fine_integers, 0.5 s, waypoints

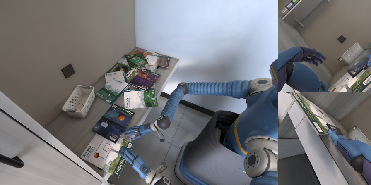R 626 259 710, 20 11 -97, 84 49 23, 31, tips 62 120 84, 27 161 111, 5 172 117, -18 163 112. L 606 444 834, 80 -10 -59, -58 7 -81, 116, tips 15 23 140, 23 -110 143, 6 -110 142, -11 -111 137. Camera 433 611 1643, 34 -58 -74, -87 -50 -1
62596,25893,70975,14971,26084,2917,3106,6189,12035,8380,2727,16082,11072,469,17200,11720,-1834,16268,11240,60596,44395,83397,-15660,17691,-9075,11620,1491,2343,14012,2259,-11003,14263,589,-11018,14234,-1055,-11055,13734

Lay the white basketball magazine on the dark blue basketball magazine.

62527,25859,70668,15103,26201,2720,3066,6196,12041,8381,2732,16069,11088,432,17237,11779,-1905,15762,11830,59257,44735,76397,-14347,16219,-10511,8097,1491,300,14230,2255,-9020,14261,584,-9007,14231,-1049,-9045,13730
